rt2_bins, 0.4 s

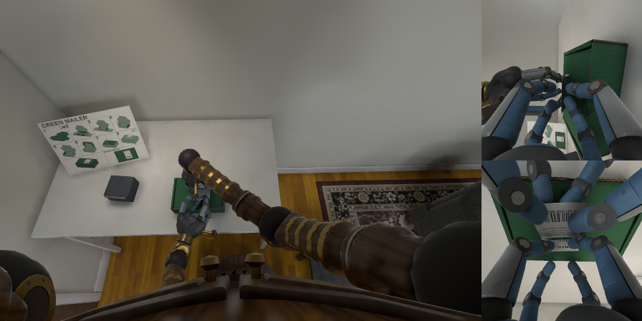R 565 161 100, 13 -1 -99, 71 70 9, 46, tips 0 -34 180, 36 -5 180, 0 32 179, -33 0 179. L 460 160 119, 93 -26 -25, -36 -69 -63, 34, tips 0 25 179, 28 -1 179, 0 -29 180, -18 2 179. Base. Camera 98 -2 1140, 48 -3 -88, -6 -100 0

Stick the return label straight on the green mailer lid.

0 128 128 128 128 128 128 185 128 128 128 128 128 128 128 128 128 128 128 128 109 128 128 128 128 128 208 128 130 128 128 128 128 128 128 128 133 132 128 128 128 128
